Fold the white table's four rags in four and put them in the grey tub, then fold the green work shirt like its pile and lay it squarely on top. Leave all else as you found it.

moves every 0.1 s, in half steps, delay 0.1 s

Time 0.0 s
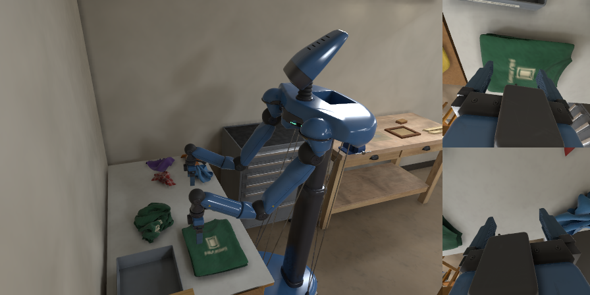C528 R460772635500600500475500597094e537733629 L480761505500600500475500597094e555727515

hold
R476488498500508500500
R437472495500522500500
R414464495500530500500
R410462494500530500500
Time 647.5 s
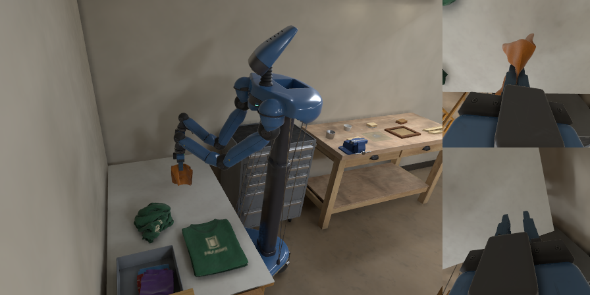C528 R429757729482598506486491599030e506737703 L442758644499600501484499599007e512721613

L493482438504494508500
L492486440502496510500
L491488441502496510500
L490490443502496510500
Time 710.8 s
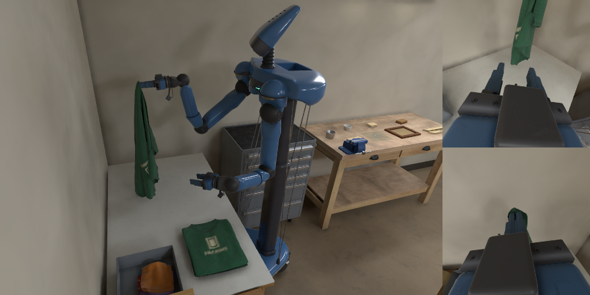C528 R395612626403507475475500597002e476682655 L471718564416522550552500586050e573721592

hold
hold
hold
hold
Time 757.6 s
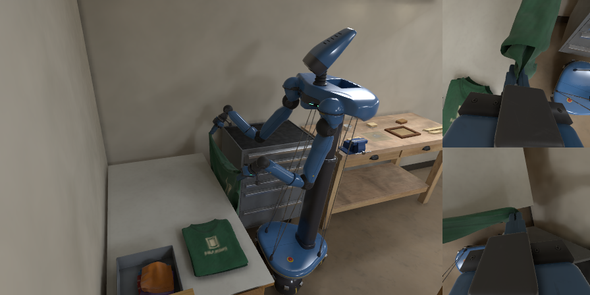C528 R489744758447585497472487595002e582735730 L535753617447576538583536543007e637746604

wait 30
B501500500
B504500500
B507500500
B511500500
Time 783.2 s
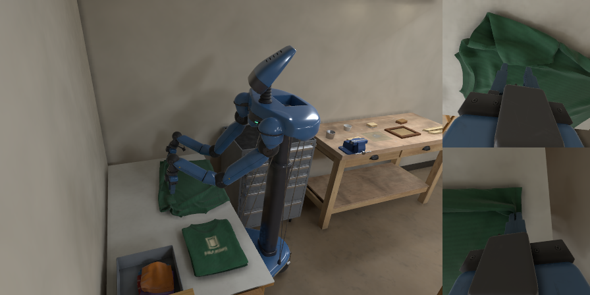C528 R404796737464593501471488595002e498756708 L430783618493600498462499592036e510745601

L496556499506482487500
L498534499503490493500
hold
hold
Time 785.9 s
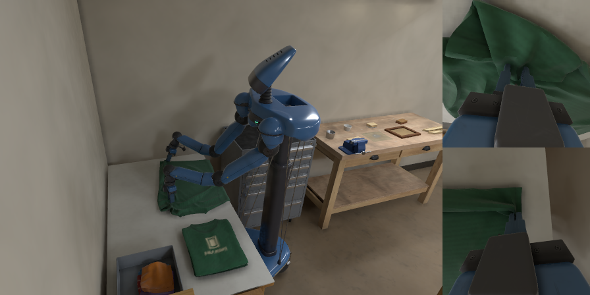C528 R404796737464593501471488595002e498756708 L428800618500600500452500588023e506742600

L500504500500500500497
hold
L502504501500500500497
hold
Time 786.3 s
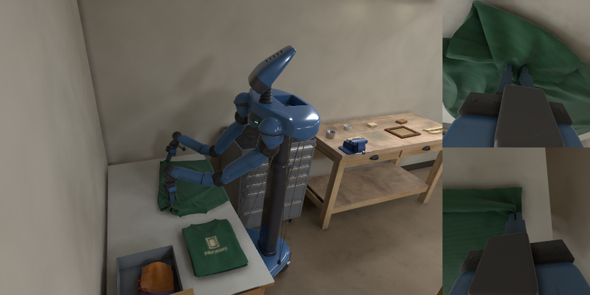C528 R404796736464593501471488595002e498756708 L428800618500600500452500588017e506742600

L501504498500500500497
hold
L500506500501500498497
hold
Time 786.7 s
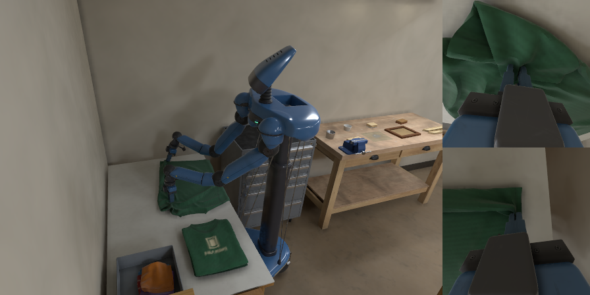C528 R404796737464593501471488595002e498756708 L429800618500600500452500588012e507743600

L502504501500500500497
hold
L500506500500500500497
hold
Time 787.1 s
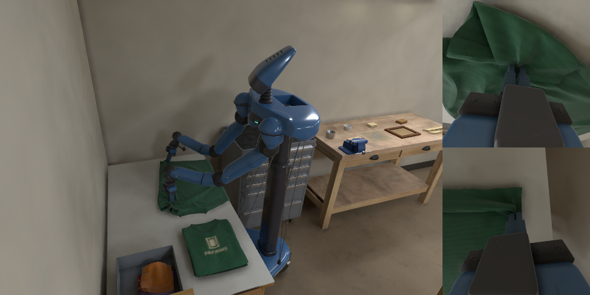C528 R404796736464593501471488595002e498756708 L428800618500600500452500588005e507742600

hold
hold
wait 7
L503504500
hold
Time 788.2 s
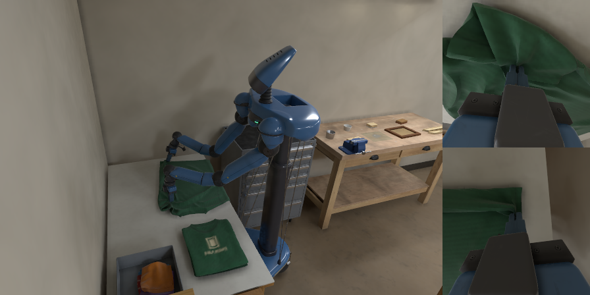C528 R404796737464593501471488595002e498756708 L428800618499600500452500588005e506742600

L501506498
hold
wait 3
L501504498500500497497
hold
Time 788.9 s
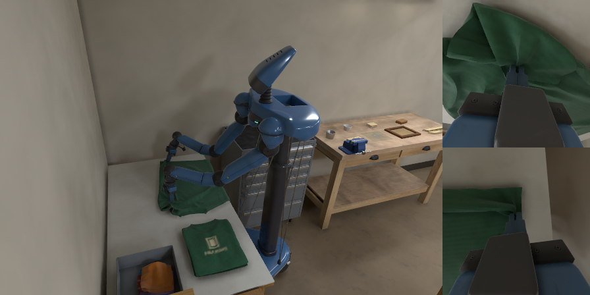C528 R404796737464593501471488595002e498756708 L428800618499600500452500588005e507742600

L500506500500500500500
L500506500500500500504
L503504500500500500504
hold
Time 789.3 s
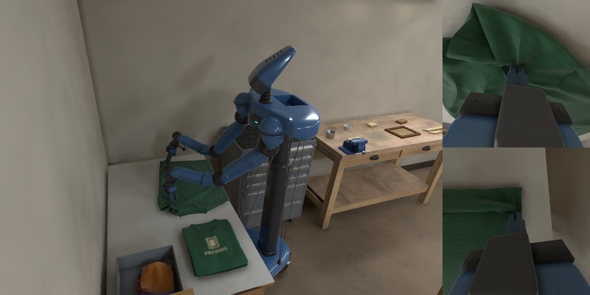C528 R404796737464593501471488595002e498756708 L428801618500600500452500588003e506742600

hold
hold
hold
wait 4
L504492501500500500500
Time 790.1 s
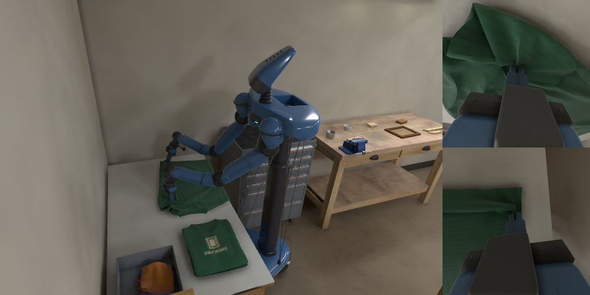C528 R404796736464593501471488595002e498756708 L428800618500600500452500588004e507742600

L507482501499500502500
L510478500
L510474500500500503500
L509474502500500503500
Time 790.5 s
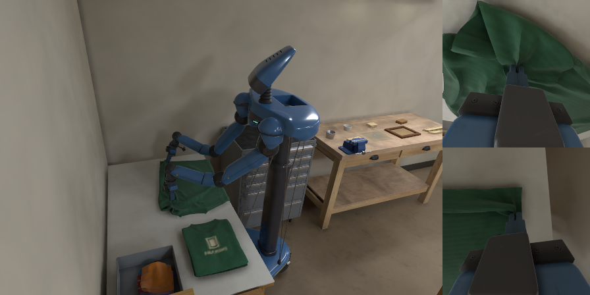C528 R404796736464593501471488595002e498756708 L430797618499600499452500588004e508744600

L509476502499502502500
L509474502497502503500
L506476502
L504486501
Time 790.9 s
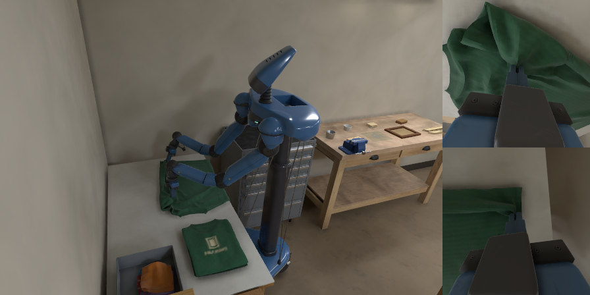C528 R404796736464593501471488595002e498756708 L432792619496600499453499588004e511746600

hold
hold
hold
hold
L512482504499500504500
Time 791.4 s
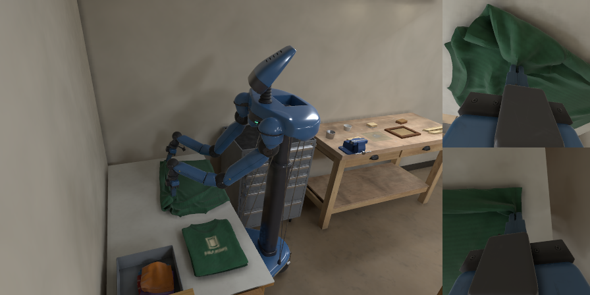C528 R404796736464593501471488595002e498756708 L432790619496600499453499588004e511746601

L523468506499502507500
L529466508498504509500
L531470507498504509500
L531476507498504506500
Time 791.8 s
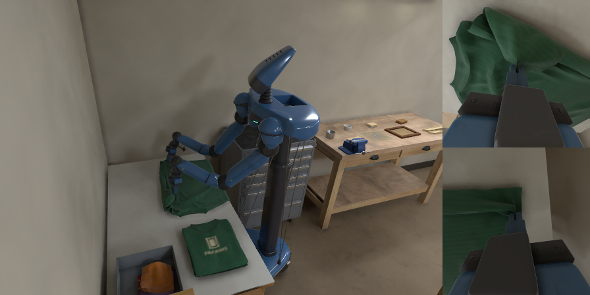C528 R404796737464593501471488595002e498756708 L436785620491600498454498589004e515750601

L529482508498504506500
L531490510498504506500
L534494509498504506500
L536498509498504506500
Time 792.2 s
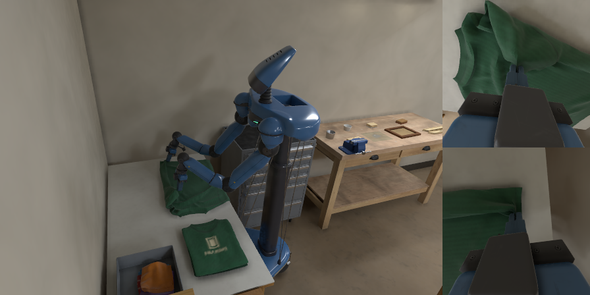C528 R404796737464593501471488595002e498756708 L443781622486599497457497590004e521754601

L538500507498504506500
L536500509499506507500
L535498511501506511500
L522498505
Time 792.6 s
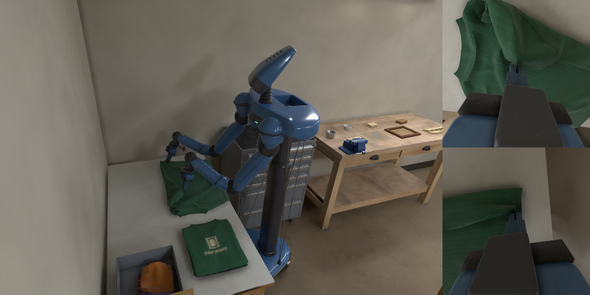C528 R404796737464593501471488595002e498756708 L451780624480598496460496592004e529759601

L509500502500500503500
hold
hold
hold
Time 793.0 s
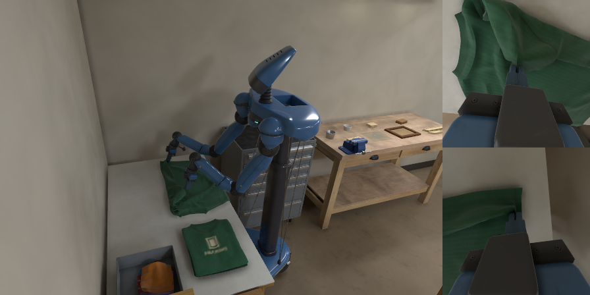C528 R404796737464593501471488595002e498756708 L454780625476597497461494592004e533761600

hold
hold
hold
hold
L511508509501494496500
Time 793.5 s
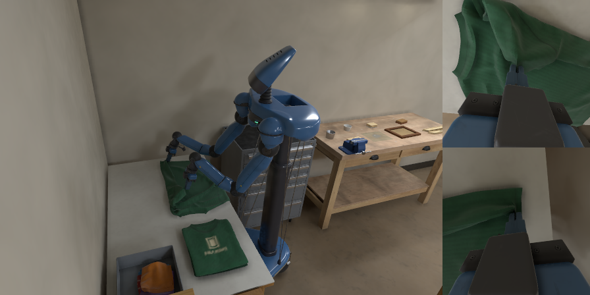C528 R404796737464593501471488595002e498756708 L454780625477597497461494592004e533761600

L525516517501488493500
L529522518502486491500
L526522516502486491500
L521524515502488491500
